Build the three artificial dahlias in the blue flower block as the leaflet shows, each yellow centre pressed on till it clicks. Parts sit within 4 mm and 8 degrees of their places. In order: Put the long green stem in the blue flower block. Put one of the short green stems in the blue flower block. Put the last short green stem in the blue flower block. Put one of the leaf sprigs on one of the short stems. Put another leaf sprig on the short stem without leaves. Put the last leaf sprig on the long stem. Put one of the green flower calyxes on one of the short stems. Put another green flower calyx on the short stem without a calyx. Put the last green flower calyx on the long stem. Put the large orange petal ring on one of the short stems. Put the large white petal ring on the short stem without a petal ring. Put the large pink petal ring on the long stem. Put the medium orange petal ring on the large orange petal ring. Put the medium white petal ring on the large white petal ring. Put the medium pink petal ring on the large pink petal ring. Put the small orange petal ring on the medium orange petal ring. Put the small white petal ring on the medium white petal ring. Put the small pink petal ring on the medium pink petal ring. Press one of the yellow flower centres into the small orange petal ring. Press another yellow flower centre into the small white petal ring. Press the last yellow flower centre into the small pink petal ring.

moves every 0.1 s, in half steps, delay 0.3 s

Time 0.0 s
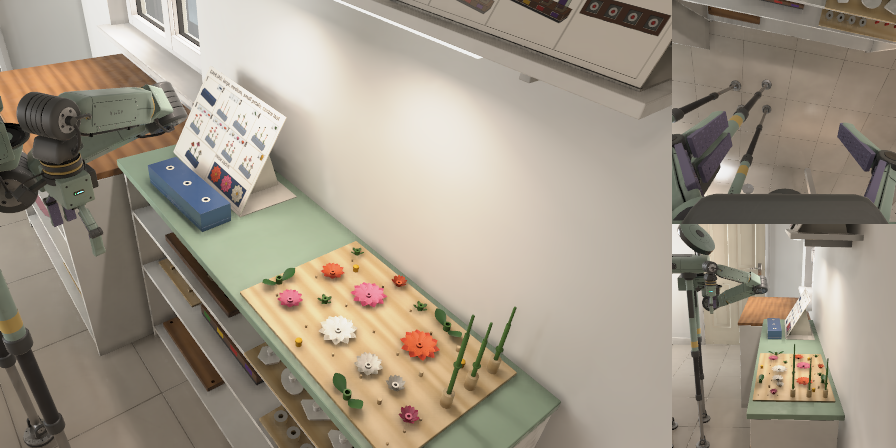C536 R394660449500600500574500433120e412631532

hold
B500499501
B500497502
B500493504
B500489505
B499485507
B499482509
B499479512
B500475513
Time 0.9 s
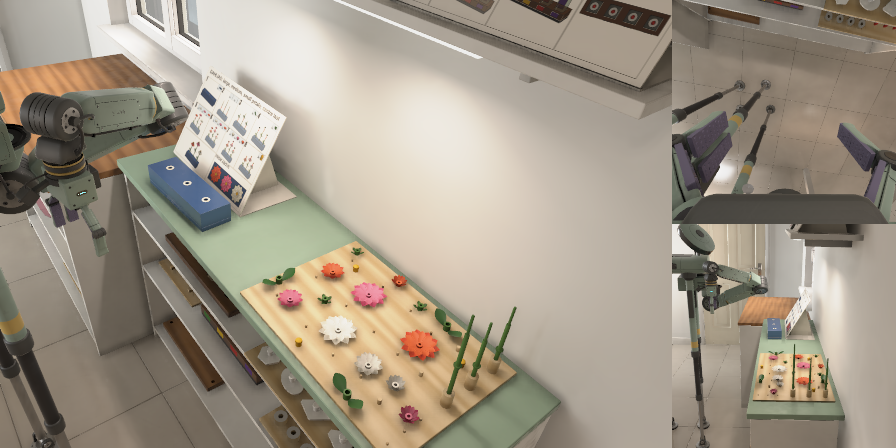C536 R396660448500600500575500434120e414631530

B500473514
B500470516
B499468517
B499464519
B499462520
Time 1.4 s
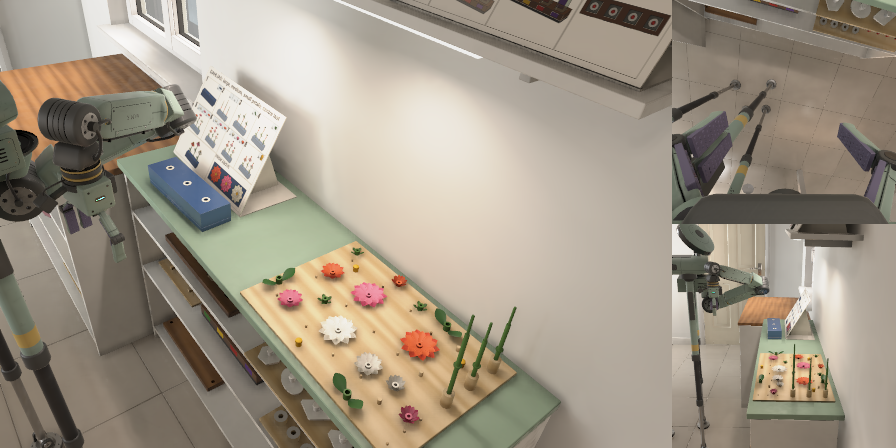C536 R406660444500600500578500437120e420631527

B500460521
B500459522
B499458522
B499457523
B499456523
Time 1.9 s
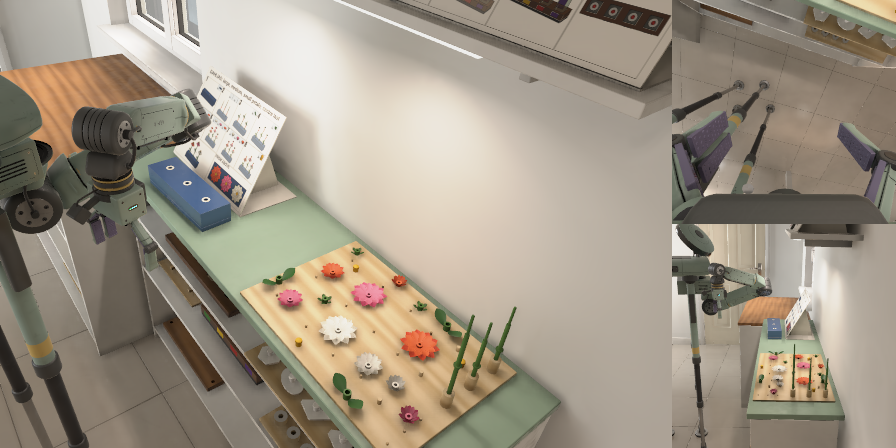C536 R422660439500600500582500443120e430631522

B500456523
B500455524
B499455524
B499455524
B499456523
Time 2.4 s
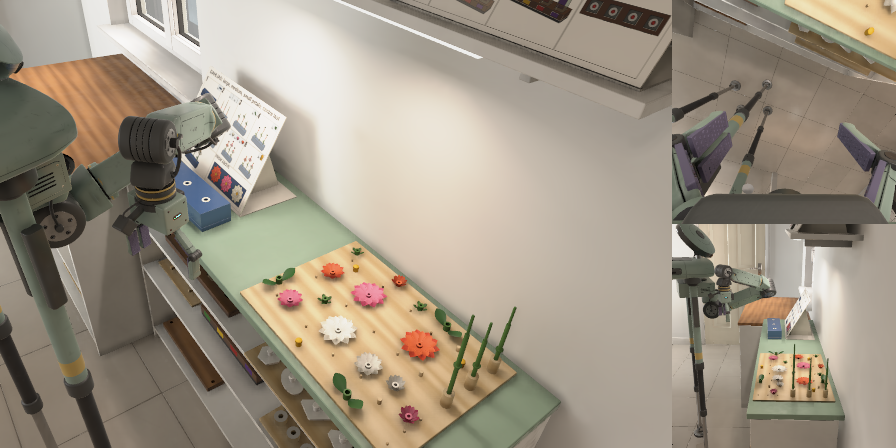C536 R441660434500600500587500451120e442631518

B500457523
B500458522
B499460521
B499461521
B499464519
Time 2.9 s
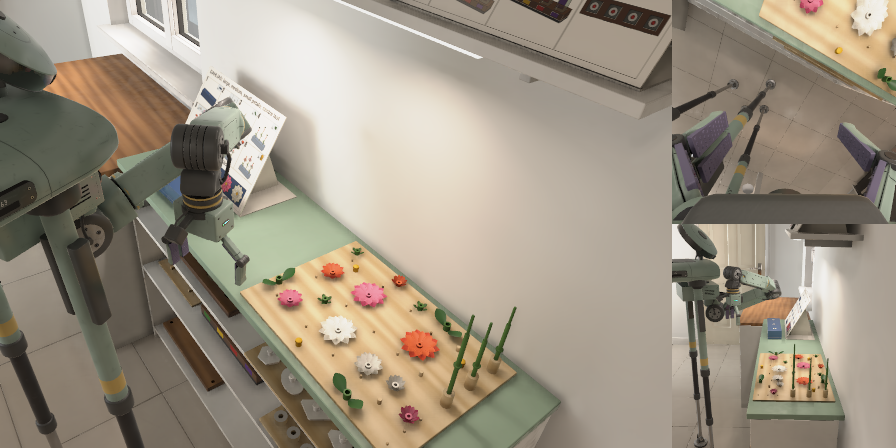C536 R460660431500600500591500458120e453631515

B500465518
B500468517
B499470516
B499474514
B499477512
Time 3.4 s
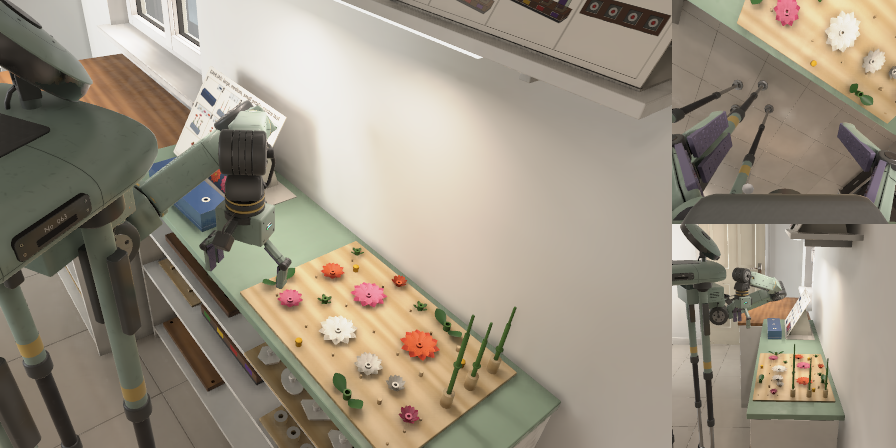C536 R475660430500600500594500465120e462631513

B500480511
B500483509
B500486507
B499490505
B500494503
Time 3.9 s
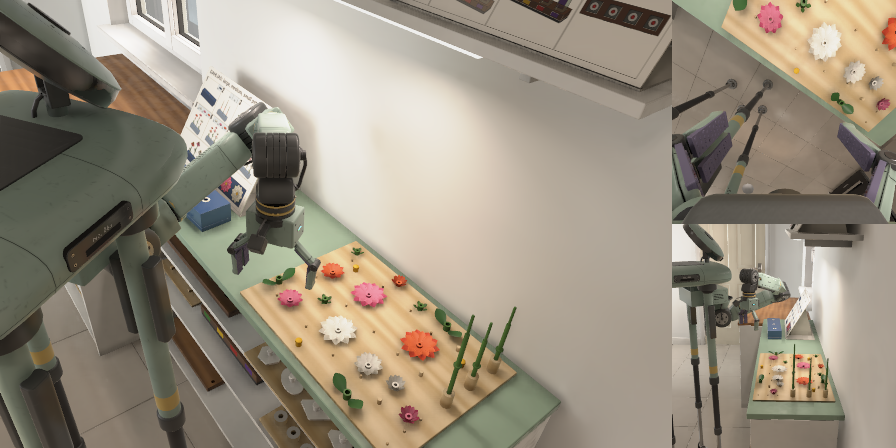C536 R487660429500600500595500470120e470631512

hold
hold
hold
hold
hold
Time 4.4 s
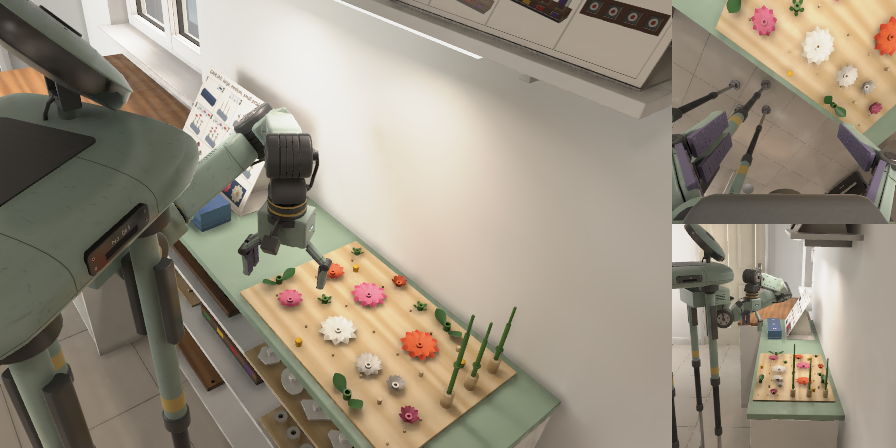C536 R491660430500600500596500471120e471631512

R512488495503506500500
R526480488504512498500
R546488476508522497500
R567504468512528495460
R578514461514532493460
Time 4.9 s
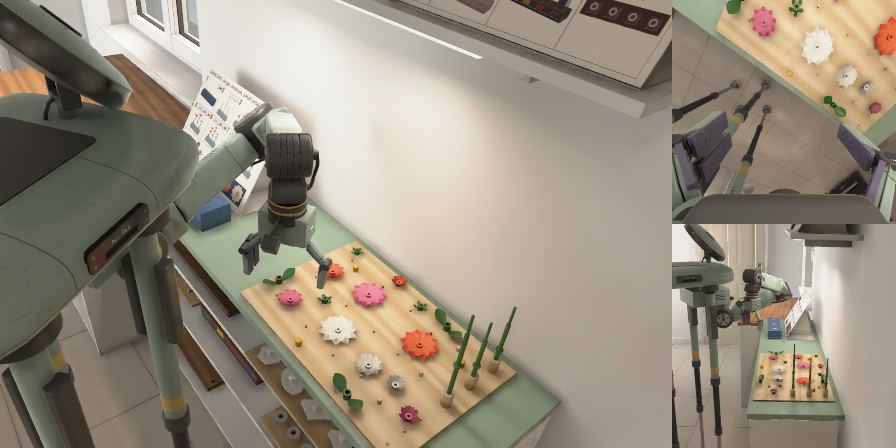C536 R492658429500600501595500468120e473630509

R585520456513534490460e538486440
R586526458512534489460e525476443
R588528459512532489460
R589528458510532488460
R590528456509532487460
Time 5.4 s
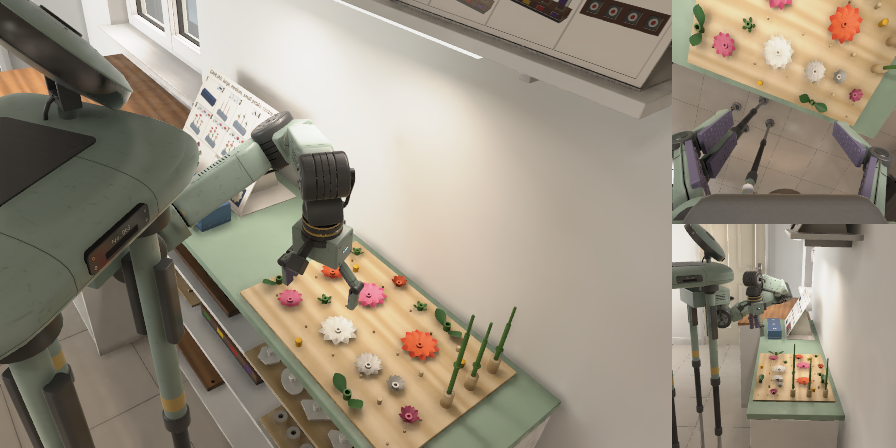C536 R511661419507599511583501444103e484626494

R592528457509534487460
R590528459509534487460
R589528460507534485466
R588526465507532485500
R585520475506528487500
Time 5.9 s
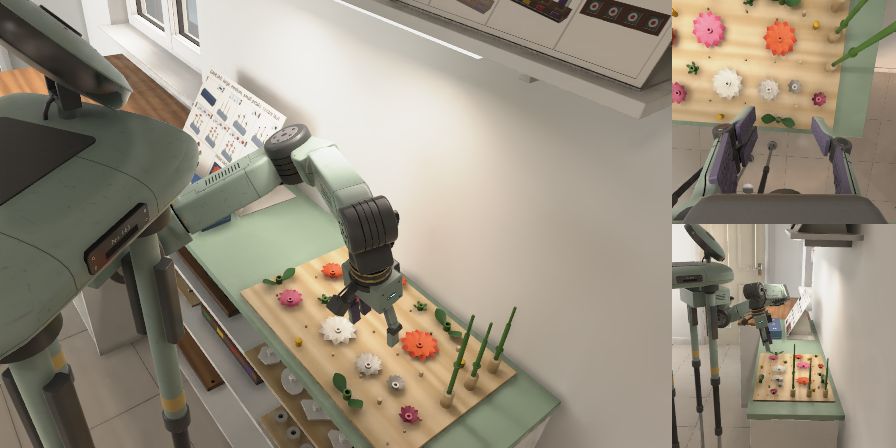C536 R533667409519597517564501423062e491628481

R574516487502520488500
R554510499
R532504506498504496500
R515500505
hold
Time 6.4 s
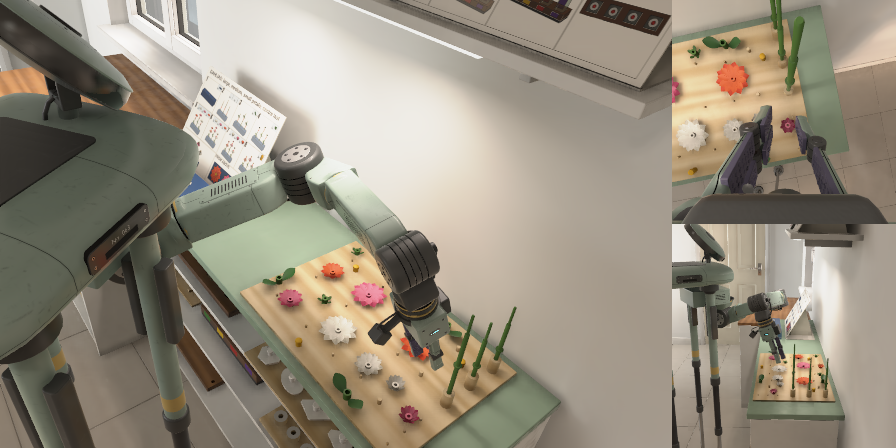C536 R557674401533593516542501409028e496632471

hold
hold
R510502506
R524502512
R535504517
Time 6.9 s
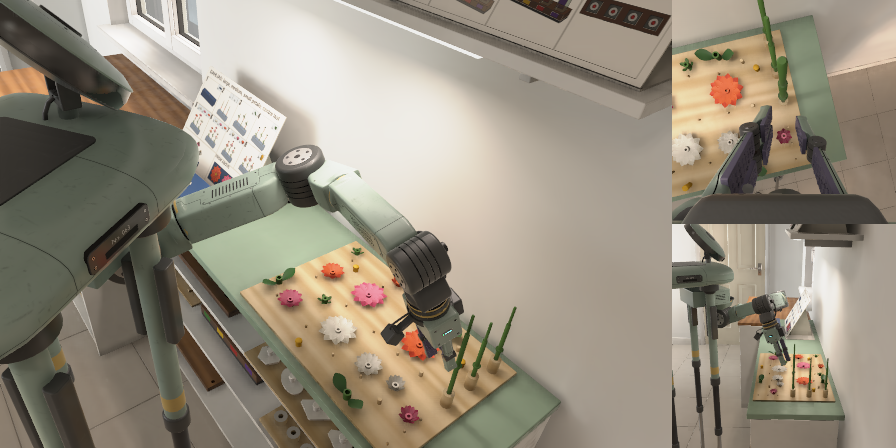C536 R560674402534593515541500409028e496633471

R540502518
R535500517
R525500511
R513500506
hold
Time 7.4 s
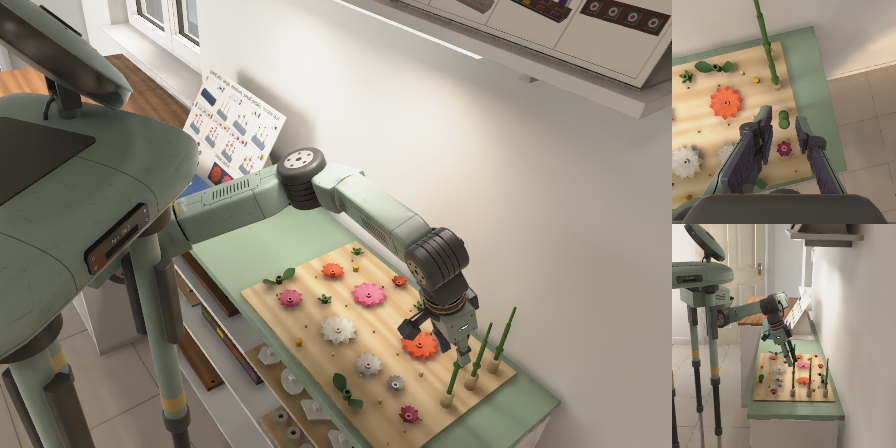C536 R568674406534593515541500409028e497634470

hold
R500500500501500498472
hold
hold
hold
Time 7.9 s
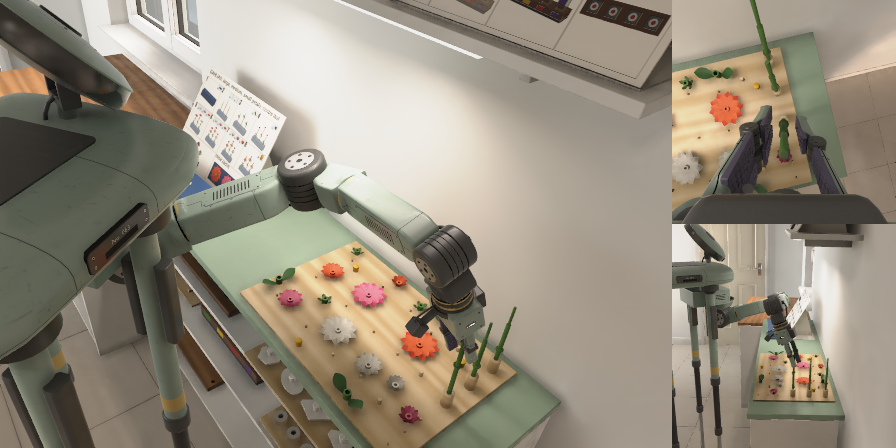C536 R570674407534593515541500409028e497634470

hold
hold
hold
hold
hold
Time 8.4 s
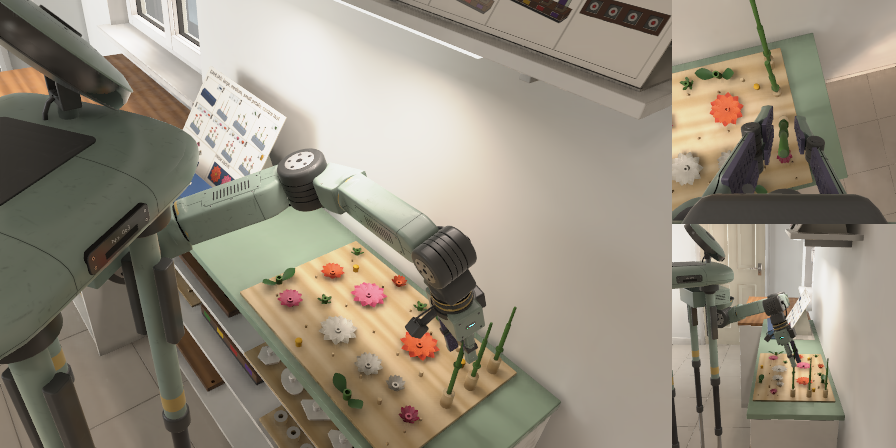C536 R570674407535592516541500409022e497634470

hold
hold
hold
hold
hold
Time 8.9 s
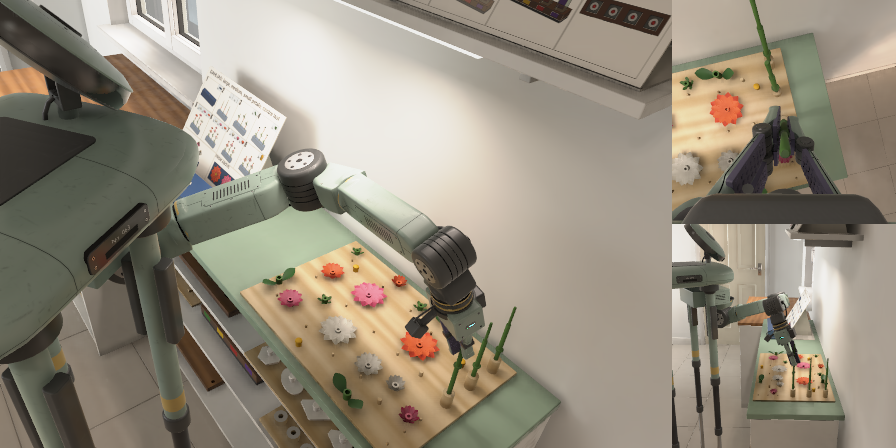C536 R570674407535592516541500409008e497634470

R500482500
R500460500
R496436502
R488426511
R467440535502496501500
R444462560502492501500e474480562
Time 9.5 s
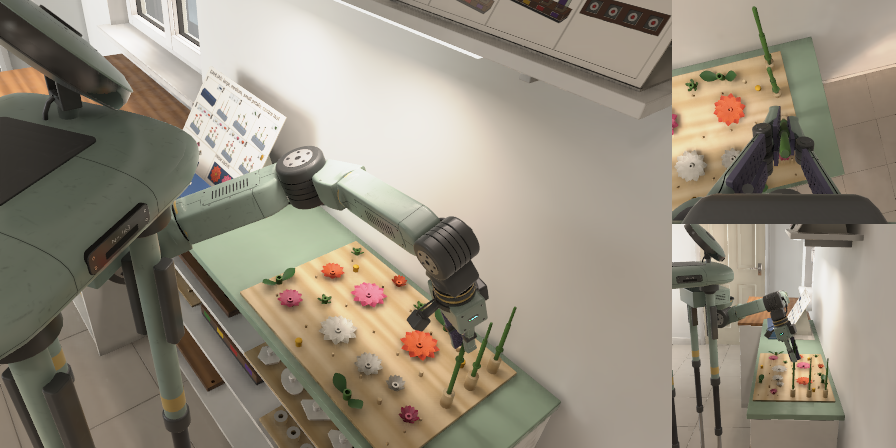C536 R570669407535593516541500409008e497632469

R429478574500490500500e466488586
R425488578499488502500
R424494580500488503500
R423498581500488503500
R420498581500486503500
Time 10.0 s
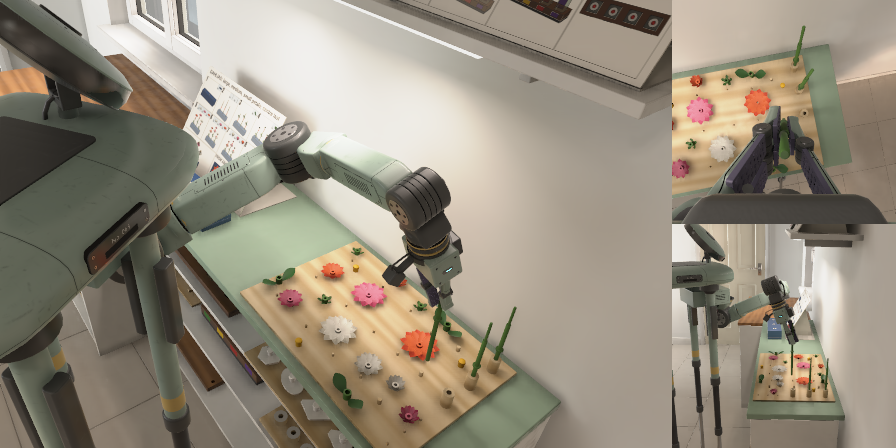C536 R557657420535592517546499411008e490625480

R420498581500486503500
R423498581500488503500e440506573
R423498581500488503500e437512570
R420500581500488503500e432512568
R420498581502486501500e427512564
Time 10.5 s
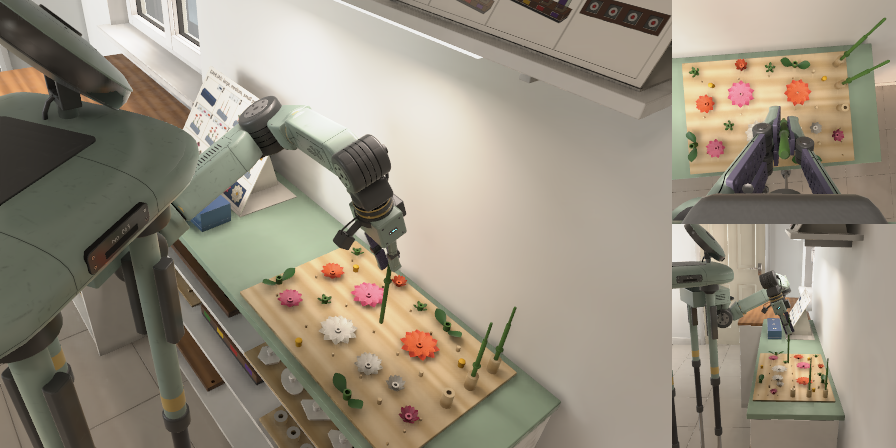C536 R536655442532592521556499417008e475623503

R420498581502486501500e420510560
R420498581500488503500e396494554
R420498581500488503500e390494548
R421496580500488503500e384494540
R423498581499488502500e379500534
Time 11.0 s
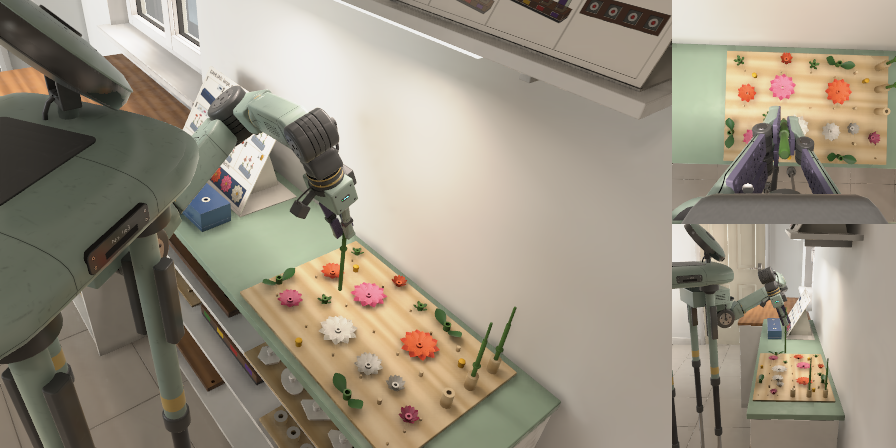C536 R513655465529592525565500424008e450626524

R421498583500488500500e369500525
R421498580502488501500e374506516
R421498580500488503500e370506505
R421498580499488502500e369510493
R421496580500486500500e362506480
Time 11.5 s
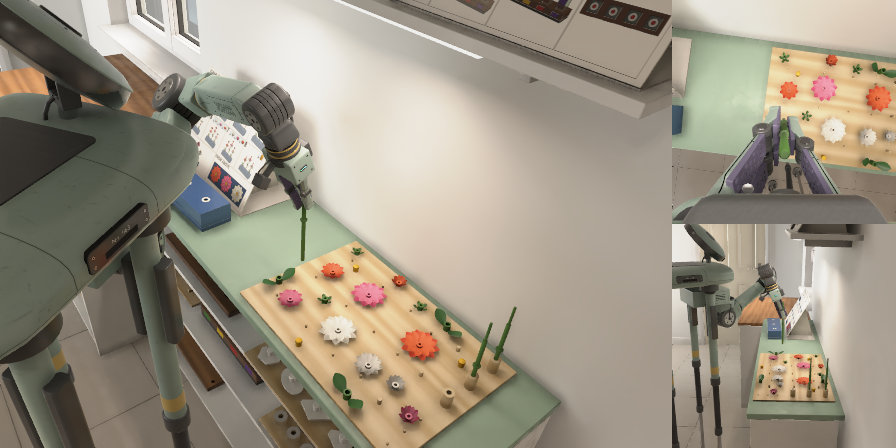C536 R494654485527592527572499431008e424626531

R422496578502488501500e367506468
R421496580502488501500e372510459
R421498580500488500500e378510449
R424498580500488500500e397516451
R422496578502488501500e408514445
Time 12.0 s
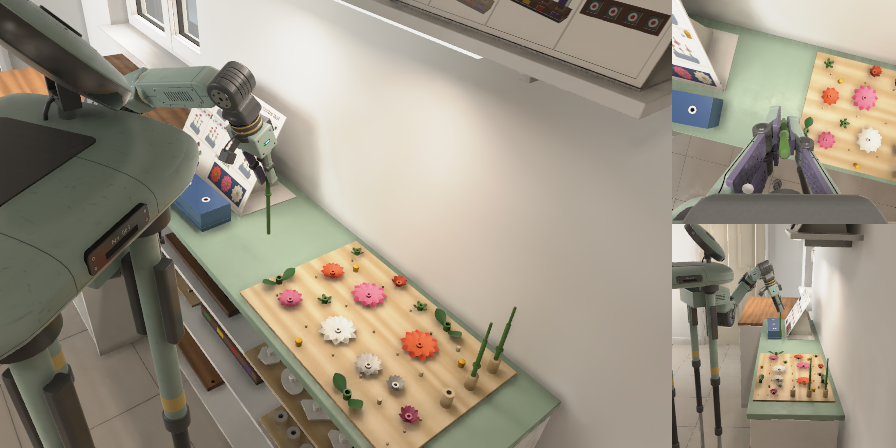C536 R473653506523593530579500439008e388629529

R421496580502488501500e418516445
R421496580502488501500e424508438
R423496581500488500500e438512447
R421496580500486500500e446508446
R422498578502488501500e456502450
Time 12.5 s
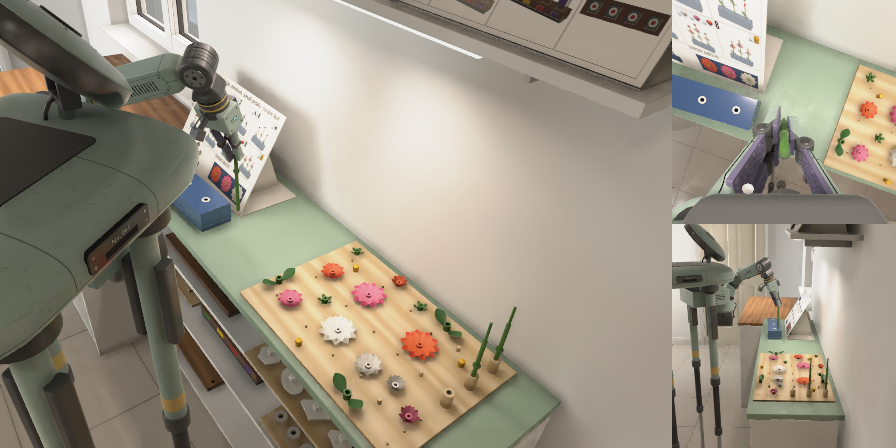C536 R452652528520593532585500448008e360633515

R422498578502488501500e466506460
R422498578502488501500
R424500580502488501500
R424504580502488501500
R433514569500490500500
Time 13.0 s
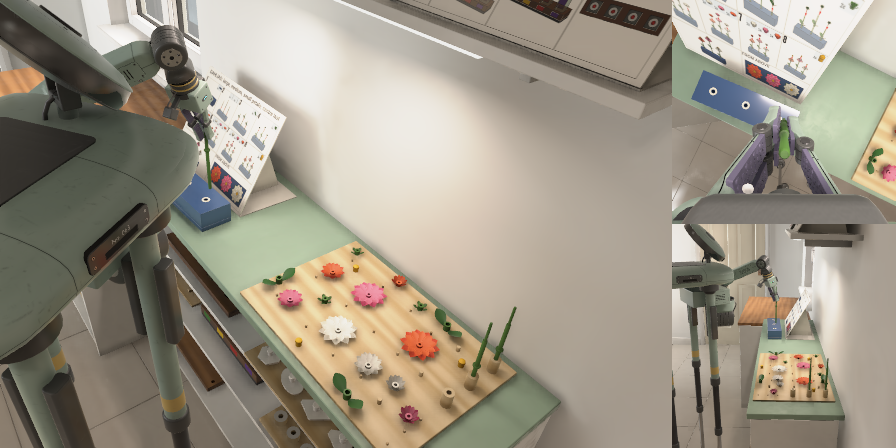C536 R431652549517593533591499458008e346636501

R449522554
R469526534
R488524514
R500516503503500500500
hold
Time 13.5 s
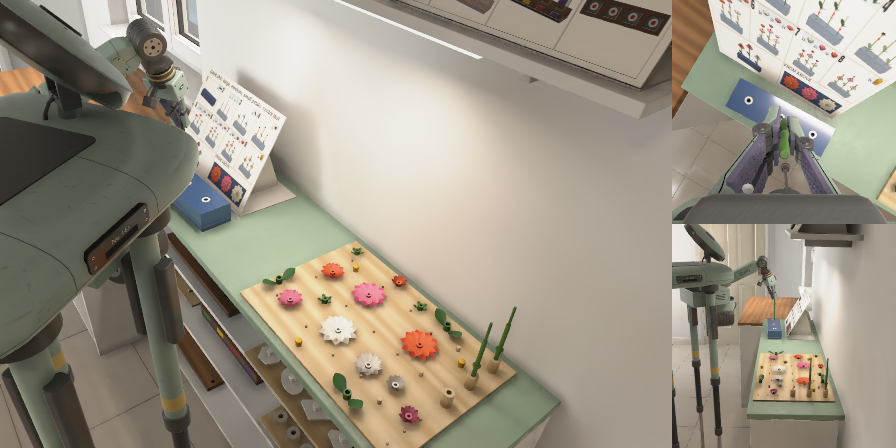C536 R412656567514593535593499464008e341643499

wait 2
R500500497
R500504494
R500508494
R500510497
R500510500
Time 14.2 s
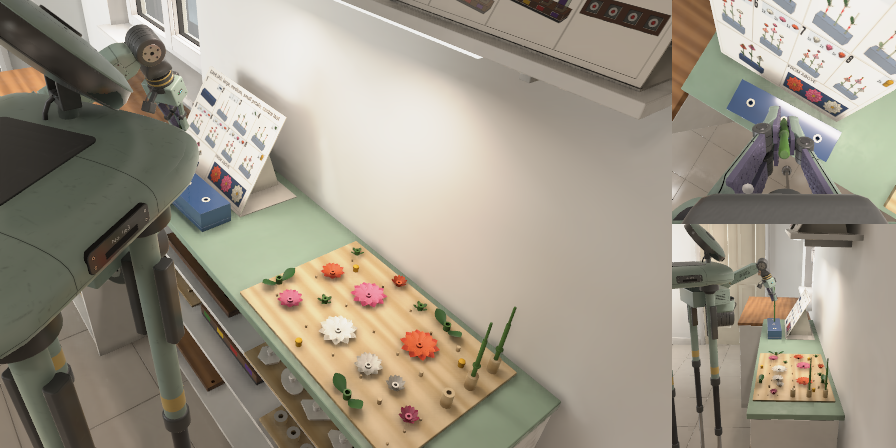C536 R412658567514592536593500464008e340645498

R500510500
R501512498
R501512498
R500512500
R499512502
